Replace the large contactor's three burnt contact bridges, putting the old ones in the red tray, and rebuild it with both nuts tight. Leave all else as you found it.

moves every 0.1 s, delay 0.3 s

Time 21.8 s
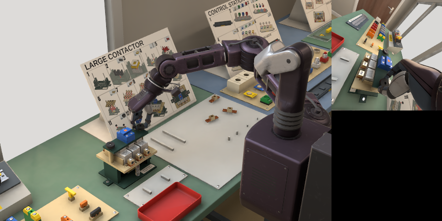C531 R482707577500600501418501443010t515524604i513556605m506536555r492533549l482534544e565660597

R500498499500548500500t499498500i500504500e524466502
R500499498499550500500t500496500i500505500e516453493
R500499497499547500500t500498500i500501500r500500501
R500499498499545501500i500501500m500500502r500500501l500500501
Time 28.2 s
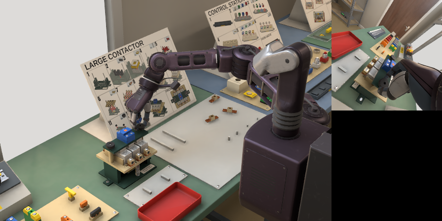C531 R482707578500600500418500443013t513521604i514556605m505537555r492533549l482533544e565660597

R500500499500544500500t500499500i499500500m500500501r500500501l500500501
R501500498500544500500e489471480
R500499498500550500500i499500500m500500503r500500502l500500501e484485484
R499499499500557501500l500500501
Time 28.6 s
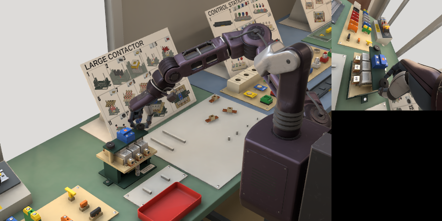C531 R482707577500600500400500503015t512520604i514558605m505537556r492533550l482533545e567641590

R498499500500561501500l500500501
R499499499500561501500t500505500i499502500m500500505r500500504l501499504e463499473
R500499498500561500500m500500504
R500500498500556499500e462498462
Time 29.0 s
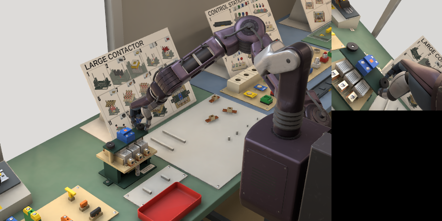C531 R482707577500600500421500562016t512519604i513559605m505537558r492533552l482533546e561636585

R499500498500519499500t501502500i501498500e485490477
R499499498500475500500t502507498i501492499m500500499r500501499l500501499e515496511
R502500500499448500500t502513496i502487497m500500497r500500497l500500498
R502499501499441500500t502515495i502486496
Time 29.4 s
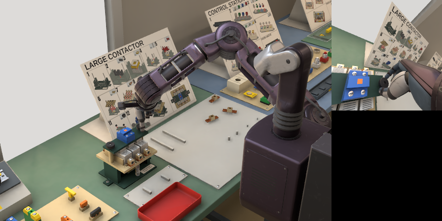C531 R481707577500600500484500599014t511522605i513561605m505536562r492533555l483532550e545634570

R501499500500439500500t499514496m500500497l500500498
R500499499500439500500t498515496i501487497m500500497r500500498l501500498e536517532
R500499500500444501500r500500498
R500499500500451501500m500500497r500500498l501500498
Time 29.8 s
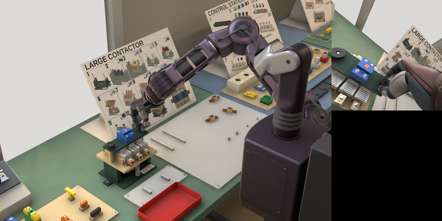C531 R482707577500600500428500569010t515524604i514556604m505536559r492533553l482532548e556636581

R499499501499455501500t498514495r499500498l500500498e512528519
R499499501499456501500
R498499500499455501500i502487496m500501498r500500498l500501498
R498499501500450500500
